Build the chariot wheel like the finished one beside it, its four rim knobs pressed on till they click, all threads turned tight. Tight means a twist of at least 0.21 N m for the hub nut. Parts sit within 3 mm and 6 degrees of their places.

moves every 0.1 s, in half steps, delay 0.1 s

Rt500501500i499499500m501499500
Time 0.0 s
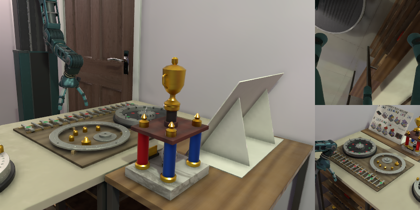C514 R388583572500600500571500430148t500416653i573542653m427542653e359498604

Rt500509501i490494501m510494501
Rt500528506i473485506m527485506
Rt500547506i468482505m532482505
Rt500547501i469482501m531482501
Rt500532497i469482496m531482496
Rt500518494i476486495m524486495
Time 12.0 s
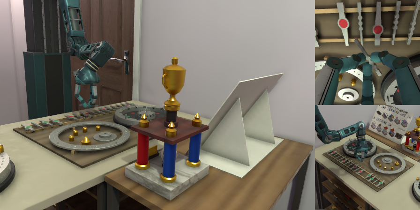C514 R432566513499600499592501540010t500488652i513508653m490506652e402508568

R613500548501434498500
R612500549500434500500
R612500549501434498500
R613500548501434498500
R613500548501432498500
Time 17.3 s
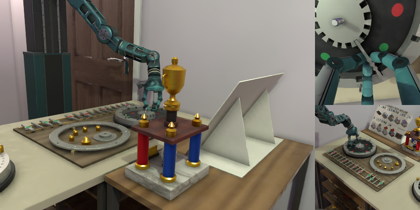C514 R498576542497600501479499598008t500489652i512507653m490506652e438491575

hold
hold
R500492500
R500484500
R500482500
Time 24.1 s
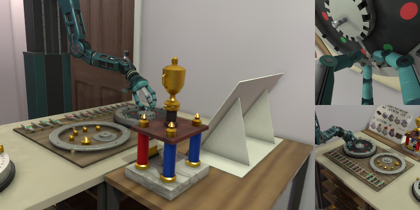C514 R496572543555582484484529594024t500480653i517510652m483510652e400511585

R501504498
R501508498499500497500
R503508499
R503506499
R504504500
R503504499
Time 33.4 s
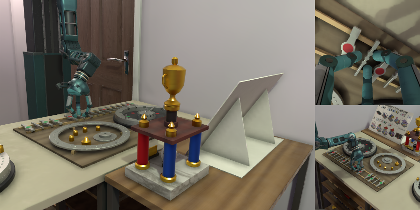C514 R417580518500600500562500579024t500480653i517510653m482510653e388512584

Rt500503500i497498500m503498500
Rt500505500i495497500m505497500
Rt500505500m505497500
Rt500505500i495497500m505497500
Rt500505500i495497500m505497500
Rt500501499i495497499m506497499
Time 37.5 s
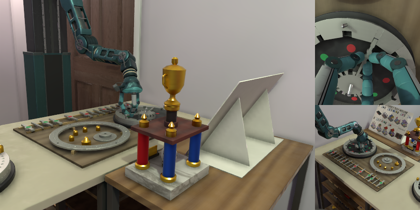C514 R474575516500600496459504591009t500485653i510506653m490506653e413505570

Ri498498499m502497499
Rt500504498i499498499m501498499
Rt500501500i500499500m500499500
Rt500499500i501500500m499500500
Rt500499500i501501500m499501500
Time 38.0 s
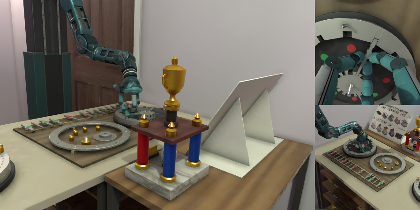C514 R474575515501600496459504591010t500485654i510506653m490506653e413505570

Rt500498500i502501500m498501500
Rt500498500i503502500m497502500
Rt500495500i506503500m494503500
Rt500496499i506503500m494503500
Rt500498499
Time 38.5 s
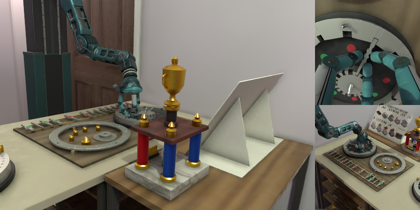C514 R474575516501600496459504591019t500480654i515508653m485508653e413505570

Rt500500499m498501500
Rm499500499
hold
R500496500
R498480499500504500500
R495462497504510497500
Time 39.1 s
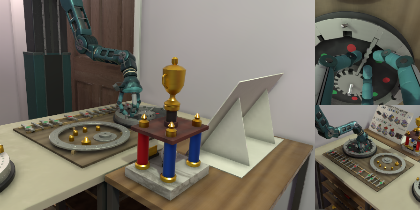C514 R474574515501600496459504591024t500479653i518510653m482510652e413505570

R481460493513532488500
R468468488522556482500
R457482483530574477500
R454490479533582474500
R450496479535586475500
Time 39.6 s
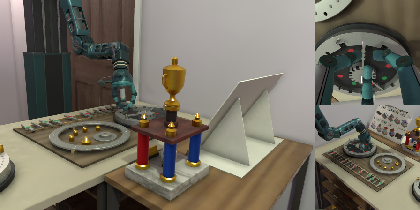C514 R468566513516598509502490600025t500479653i518510653m482510652e409506568

R452498480534588477500
R451502482533588479500
R450502484530588481500
R448500483530588484500
R448500483530588484500
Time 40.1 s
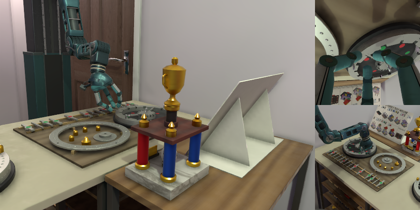C514 R456566508546588512565458563025t500479653i518510653m482510652e402507566

R447502480530590486500
R447502480529592488500
R447500480530592490500
R446500482529590492500
R445500481528590494500
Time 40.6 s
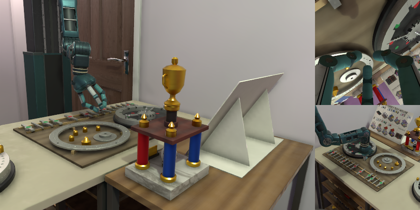C514 R442566503558581490580441485025t500479653i518510653m482510652e395509566

R444500478527592496500
R442500477528594498500
R442500477527592500500
R440498477527592500500
R438498476527594500500
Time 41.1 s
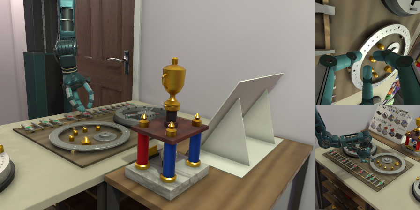C514 R427566497541585467536452420025t500479653i518510653m482510652e391509565

R437500473526594502500
R437500473524592501500
R439500474524592501500
R439498474525594499500
R439498474526594497500
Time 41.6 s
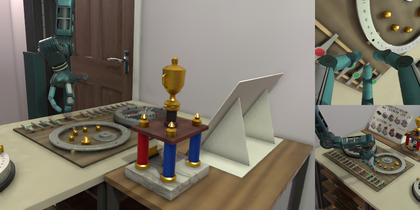C514 R410566490511593466461472412025t500479653i518510653m482510652e388508561

R439500474527594496500
R443502476526592493500
R446506475524592492500
R452512480522586491500
R458516481519580489500
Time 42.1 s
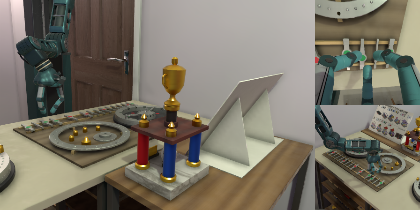C514 R394567484496599487406492467025t500479653i518510653m482510652e383504552

R466524487516568490500
R476530490513554491500
R487534495507534495500
R495532497
R499522502500504500500
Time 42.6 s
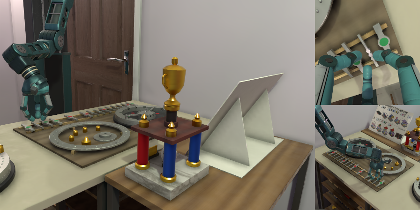C514 R388574482500600500401500514025t500479653i518510653m482510652e378502548

hold
R500500500
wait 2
R501504498
R501510498
R501514498
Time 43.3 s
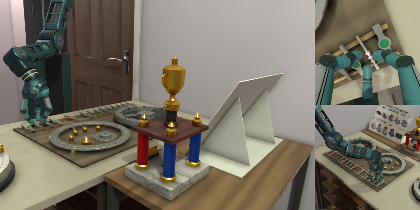C514 R388576482500600500401500515025t500479653i518510653m482510652e378501547

R500516500
R500514500
R500510500
R500506500
Ri500500499
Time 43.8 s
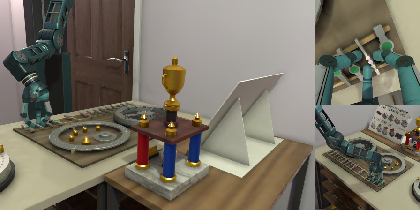C514 R388580481500600500401500515024t500479653i518510653m482510652e378501546

hold
R500500500
Rt500503500i498499500m502499500
Rt500506500i497498500m504498500
hold
Rt500506500i496498500m504498500
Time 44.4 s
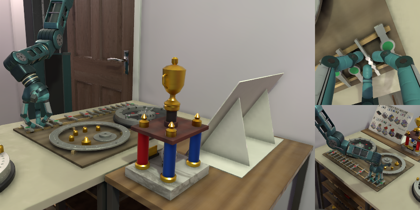C514 R388580481500600500401500515018t500483653i515509652m485509652e378501546

Rt500505500i496498500m504498500
Rt500505500m504498500
Rt500501500i501500500m504497500
Rm505497500
Rt500504498i496498498m502499498
